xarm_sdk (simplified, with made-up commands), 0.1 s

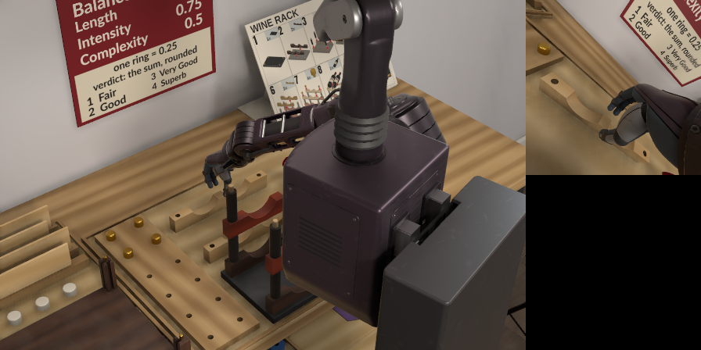R 593 -327 72, 0 0 -100, 98 -21 0, 33, tips 13 16 104, 20 62 105, 5 63 105, -8 34 56, -18 33 50. Base. Camera -387 739 1209, 50 -62 -61, -78 -62 -1
arm.set_servo_cartesian([592.8, -327.4, 71.6, -179.7, 0.0, 78.1])
arm.set_gripper_position(350)
arm.move_thumb(12.6, 16.5, 104.3)
arm.move_index(20.1, 62.1, 105.2)
arm.move_middle(5.0, 62.5, 105.4)
arm.move_ring(-8.2, 33.9, 55.7)
arm.move_little(-17.5, 32.9, 50.2)
base.move(0.0, 0.0, 0.0)

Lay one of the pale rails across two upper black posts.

arm.set_servo_cartesian([593.4, -328.4, 68.1, -179.7, 0.0, 78.1])
arm.set_gripper_position(353)
arm.move_thumb(12.7, 16.6, 104.4)
arm.move_index(20.1, 62.2, 104.9)
arm.move_middle(5.0, 62.4, 105.5)
arm.move_ring(-8.2, 33.9, 55.8)
arm.move_little(-17.3, 32.9, 50.2)
